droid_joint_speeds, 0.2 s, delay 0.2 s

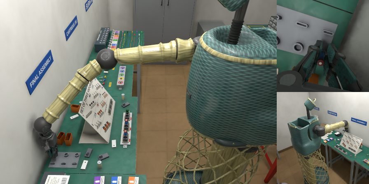R joints 88 7 47 50 -60 -56 -48, 940 -47 50, 0 0 -100, 99 -12 0, 15. Torso joints 812. Base. Camera 535 809 1104, -9 -79 -60, -99 11 0

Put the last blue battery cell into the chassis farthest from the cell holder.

[0.22, 0.10, -0.06, 0.34, 0.01, 0.03, 0.14, 0.92, 0.000, 0.000, 0.000, 0.00]
